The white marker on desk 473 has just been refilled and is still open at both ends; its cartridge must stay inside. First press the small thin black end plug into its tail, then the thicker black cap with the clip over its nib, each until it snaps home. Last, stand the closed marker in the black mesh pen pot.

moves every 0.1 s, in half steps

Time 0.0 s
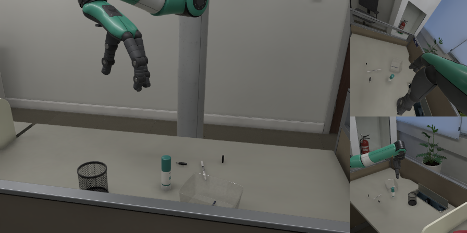C524 R469559443500600500570500429119t521486652i530630654m506630655

hold
Ri499500500m500498500
Ri497500500m500476498
Ri494500500m501446482
Ri493500499m502434454
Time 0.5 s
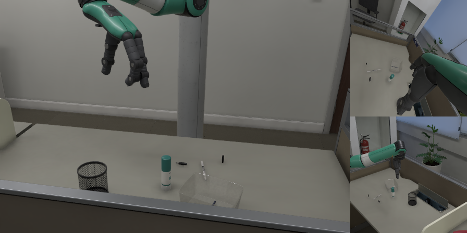C524 R469560443500600500570500429101t521486652i525629653m506587643

Rm502454449
Rm502481465
hold
Rm500498492
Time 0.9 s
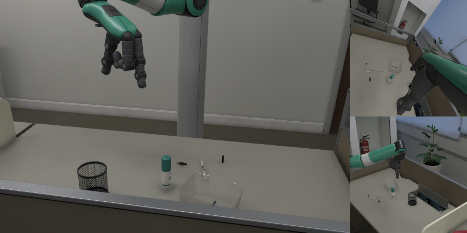C524 R469559443500600500570500429084t521486652i522626654m508555598

Ri499499500m500500494
R503502502500502500500t500506501i500494500m500500496
R508504502499506502500t500511501i500489500
R518508506500510504500t500513501i500490500
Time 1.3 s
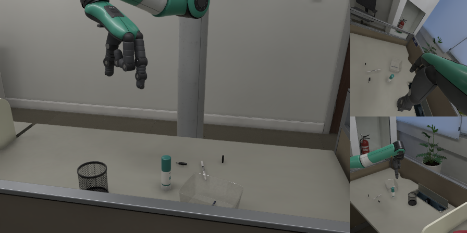C524 R470560444499600500569500427073t522493653i522617655m508554593

R526514511501516505500t500513500i500490499
R536520514500524507500t500512500i500489497
R545524515499530509500t500511499i500489492
R550528518498532511500t500511494i502488484
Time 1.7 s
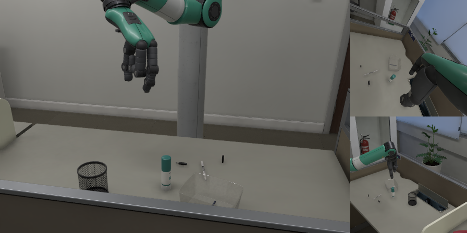C524 R479565447493600501552504415047t522510653i522600649m508554593

R552528519500532512500t502512486i503488484
R552528519500532512500t502510484i503490490
R550528518498532511500t502507487i502490497
R552528519498532511500t500510493i501490500
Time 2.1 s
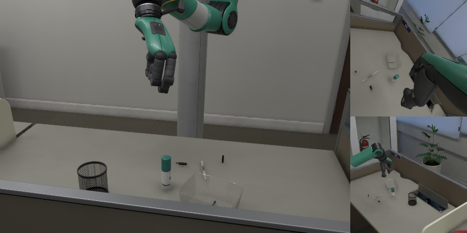C524 R489571451485599503529508405026t524524635i526585636m508554593

R552528519500532512500t500511497i500495500
R550530518500534512500i500496500
R550530518498534511500t500505499
R552528519498532511500t500501500
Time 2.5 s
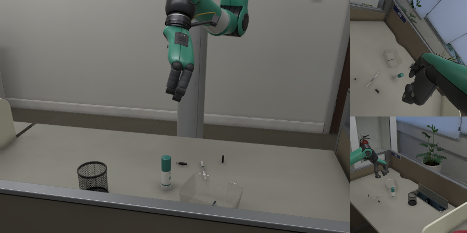C524 R500577455478597508503509400013t524534633i526580636m508554593

R551528516500532512500t500501500
R551528516500532512500t500503500
R550530518498532511500t500500499i500498499
R550530518498534511500t501503499i501495498m500500497
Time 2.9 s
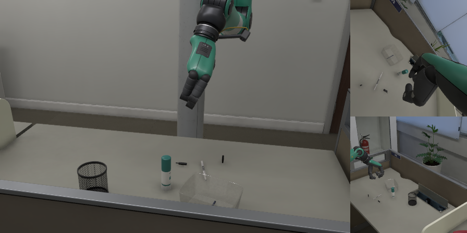C524 R511584459473595514477508403011t524535633i526579635m508554593

R551528516500534512500t501500500i500499499m500500499
R551528516500532512500t500503499i500498499m500500498
R550530518500532512500t500501501i500503501m500500502
R548528517498534511500
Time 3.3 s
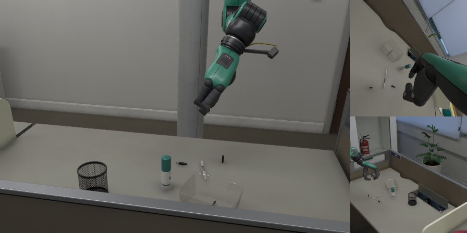C524 R522590463468592522453504412009t524537633i526578635m508554592

R548528517499534509500t500500501
R543524514500528507500
R535520511500524507500
R527516509501518505500
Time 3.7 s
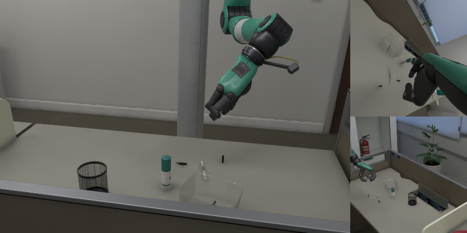C524 R531595466468590528435500424009t524537634i526579635m508554593

R518510506501512503500
R510506503
R504502500500502500500
hold
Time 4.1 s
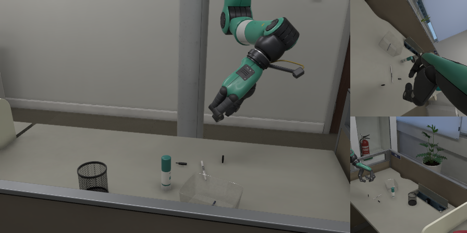C524 R533596467468590529432499426009t524537634i526579635m508554593

hold
hold
R500506500503500502500
R503514499508500507500
R504526498512500514500
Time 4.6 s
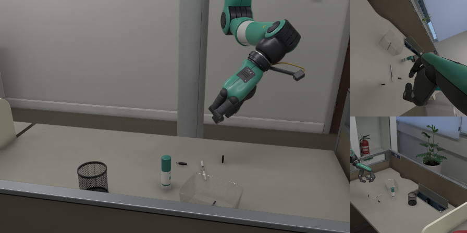C524 R533597467467589531432500426009t524537634i526579635m508554593

R504536498515500518500
R506544497520500521500
R506550497522500525500
R506552497524500526500
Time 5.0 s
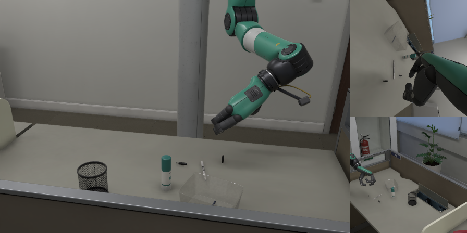C524 R533606467452576544432500427009t524537634i526579635m508554593

R506552497522500525500
R506546497520500521500
R505540499518500517500
R503530499513500513500
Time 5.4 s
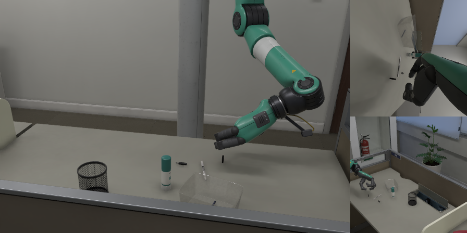C524 R534615467442560554432500427009t524537634i526579635m508554593

R501520498507500509500
R500508500502500504500
hold
hold
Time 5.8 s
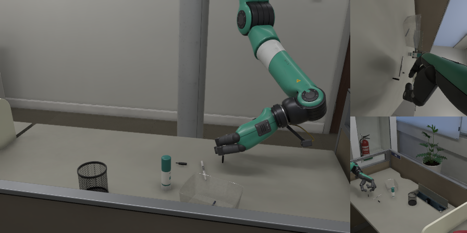C524 R534618467438554557432500427009t524537634i526579635m508554593

hold
R500512500
R500524500
R500534500
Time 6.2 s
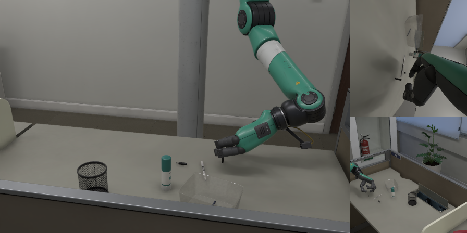C524 R534621467438554557432500427009t524537634i526579635m508554593

R501540498
R500534500
R500522500
R500512500
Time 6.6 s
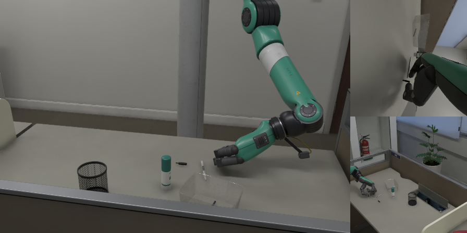C524 R534628467438554558432500427009t524537634i526579635m508554593

hold
hold
hold
Rt500506500i500495500
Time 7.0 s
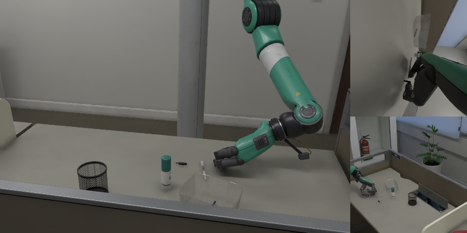C524 R534629467438554557432500427009t524537634i526579635m508554593

hold
Ri500495500
Rt500502500i501495500
Rt500502500i501495500
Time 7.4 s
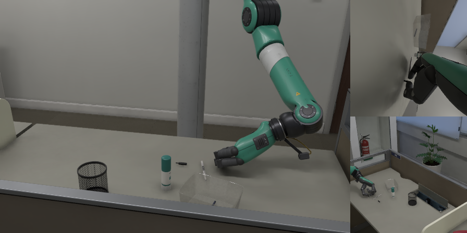C524 R534629467438554557432500427000t525543634i527573635m508554593

Rt500503500i501495500
Rt499504500i500495500
Rt499504499i500495500
Rt500504499
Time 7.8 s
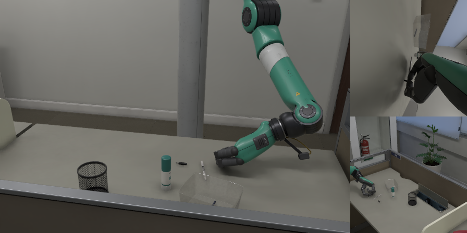C524 R534629467438554557432500427000t524547634i527567636m508554593

Rt500500499i500499500
Rt501502499i501498498m500500499
Rt501503498i501496497m500499496
hold
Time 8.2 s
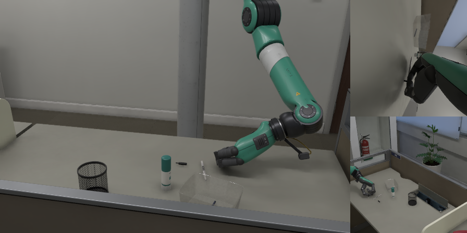C524 R534628467438554557432500427000t524547633i528567636m509554592

Rm500500496
Rm500500496
Rt500502499i500497499m500500496
Rm500500497
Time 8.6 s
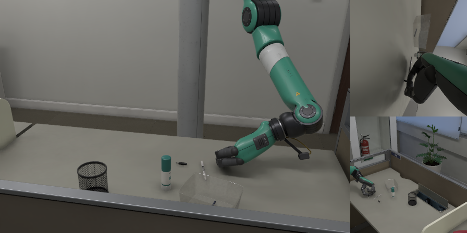C524 R534628467438554557432500427000t524547633i528567636m509554587

Rm500501498
hold
hold
R500494500497502498500
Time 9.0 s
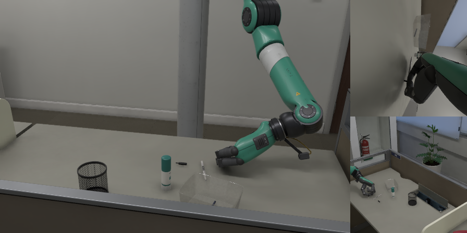C524 R534628467439554557432500427000t524547633i528566636m509555584

R500486500493504496500
R497476501487510495500
R495472504479514492500
R491476504476518490500
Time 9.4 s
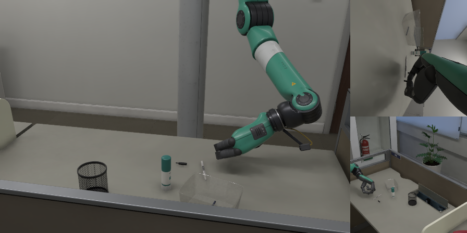C524 R534624467447565554426495433000t524547633i528566636m509555584

R484486507474520489500i501497498
R484494507472520488500t501503499m500500499
R482500510472520488500m500500498
R482502508475520488500
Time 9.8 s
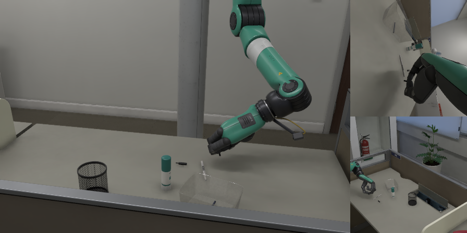C524 R531623468461580546416490447000t524547633i528566636m509555583

R481502509474522489500m500500498
R481502509474522489500
R481502509472520488500
R481502509472520488500
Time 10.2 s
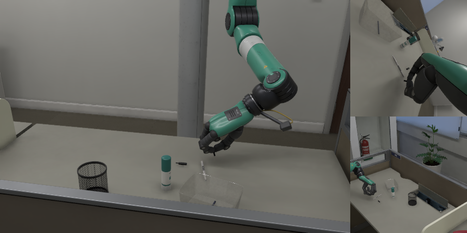C524 R527624469474590535408489462000t524547633i528566636m509555581

R481504512472520488500
R482502510471520490500
R482502510471520490500
R482504510472520488500
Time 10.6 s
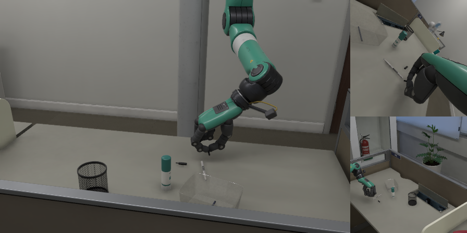C524 R524625471488598515402491481000t524547633i528566636m509555581

R481504512472520488500
R484504511472520488500
R484506511474518489500i500496497m500501499
R485516510479516492500
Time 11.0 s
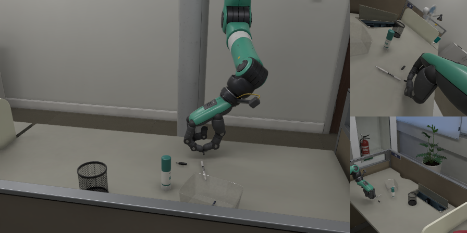C524 R521626473497600498400497496000t524547633i528566636m509555581

R489526507483512493500
R494528506490508497500m500500499
R499522502
R501516498498500499500
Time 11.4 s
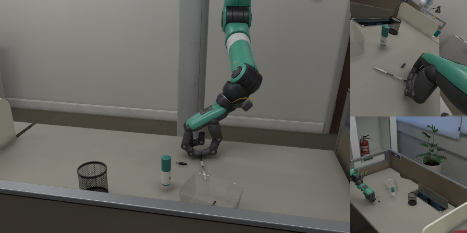C524 R519632473500600490400500502000t524547633i528566635m509556580

R500512500
R499508502
Rt500504499i501496498m500500499
hold
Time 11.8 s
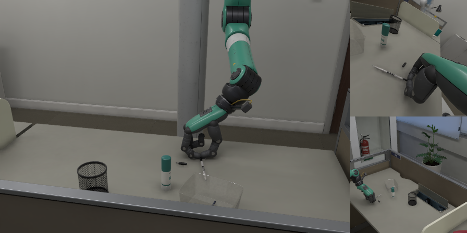C524 R519633473501599490400501502000t524547633i528566635m509556580

hold
R500502500500496500500
R503502499500490500500
R503502495
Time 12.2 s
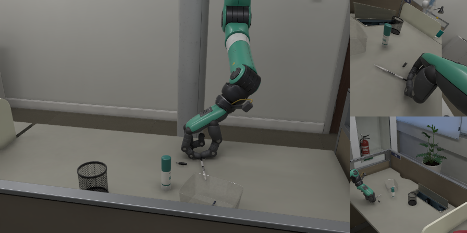C524 R520633473501599490400501498000t524548633i528566636m509555579

R502502492
R502502489
R501502491
R499502490
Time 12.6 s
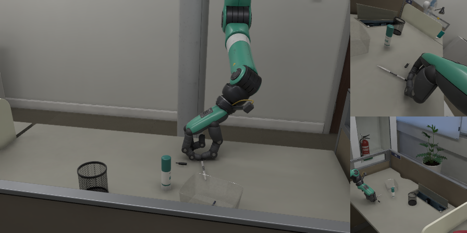C524 R520633471501599490400501498000t524548633i528566636m509555579

R501502491
R501502494
hold
hold
R500500500
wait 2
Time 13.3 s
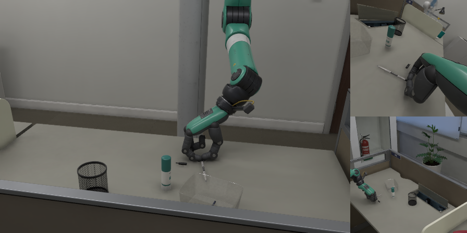C524 R520633470501599490400501498000t524548633i528566636m509555579

hold
Rt500503499
Rt500501499i500498499
Rt500499500i500501500
hold
Rt500498500i500502500
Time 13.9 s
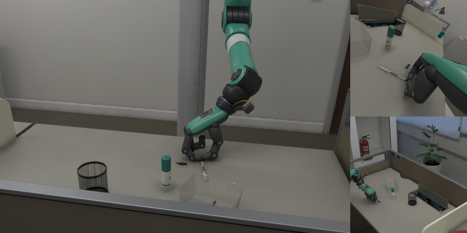C524 R520633470501599490400501498000t524547633i528567636m509555579

Rt500497500i500503500
Rt500495500i499506500m500500501
Rt500493500i498511500m500499506
Rt500493500i498511500m500500507
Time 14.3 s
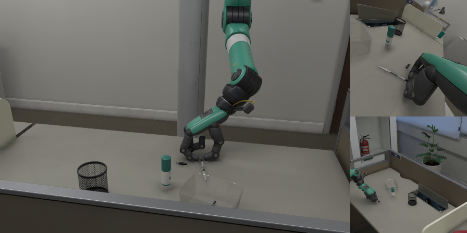C524 R520633470501599490400501498004t524541633i527576635m509555583

Rt500494501m500500507
Rt500497500i499504500m500500507
Rt500501500m500499507
Rt500503500i500500499
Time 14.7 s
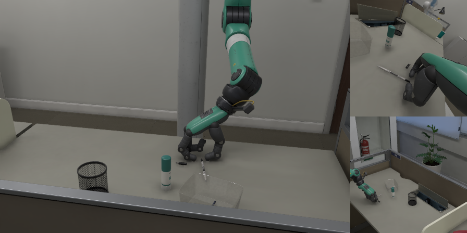C524 R520633470501599490400501498010t524537633i526581635m509554591

Rt500505499i500497499m499500500
Rt500505499i501495499m500499496
R499492497
R500484493t500502499m501500496
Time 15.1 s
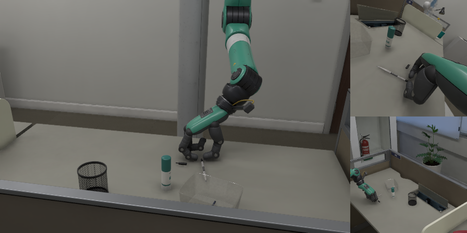C524 R520632470501599490400501498002t524543632i527577634m509553589

R501484475496502500500t500496501i500502501m500501504
R502488453491504499500t500498501i500500501m500501504
R503492439491504499500t500497501m500501504
R504496435491504499500
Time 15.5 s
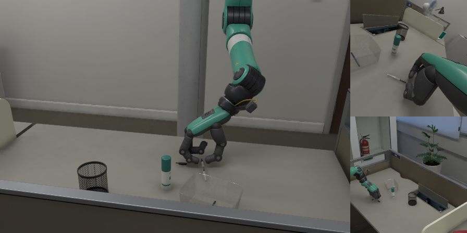C524 R520630459501599484400501500005t524540633i527577635m509554592

R502504438489506498500
R501510447491504499500
R501512466493502500500
R501514487
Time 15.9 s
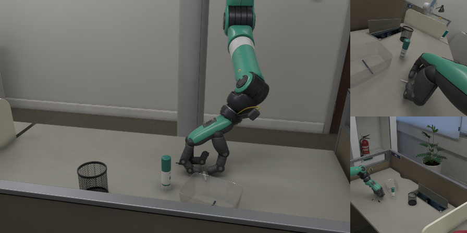C524 R520632449501598478400501503006t524540633i527576635m509555592

R501512498
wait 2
Rt500502500i500499500
Rt500505500i500496500
hold
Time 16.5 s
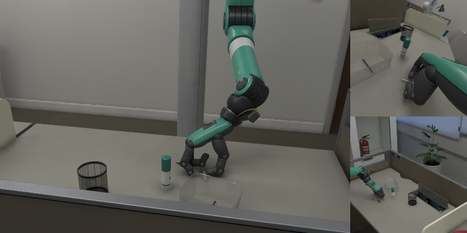C524 R520633449501598478400501503003t524542633i527575635m509555592

Rt500504500i500496500
Rt500503500i501496500
Rt500503500i501496500
Rt500503500i501496500
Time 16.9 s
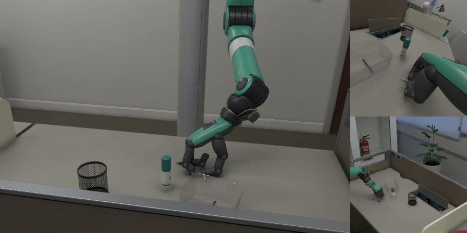C524 R520633449501598478400501503000t524546633i528570635m509555592

Rt500503500i500496500
Rt500504500i500496500
Rt500500499i500499499
Rt501502498i501497498m500500497
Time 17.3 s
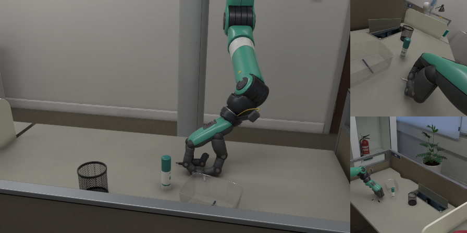C524 R520633449501598478400501503000t524548634i527568636m509555592

Rt501503497i501496497m500499496
Rm500500496
Rt500504498m500500496
Rm500500496
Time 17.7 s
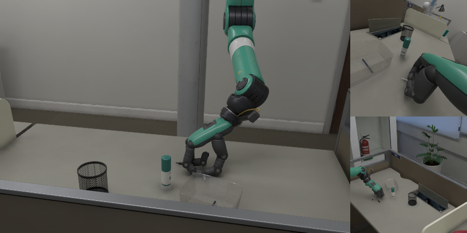C524 R520634449501598478400501503000t524547633i528568635m509555588

Rt500504499m500500496
Rt500502500i500498499m500500496
hold
Rm500500499
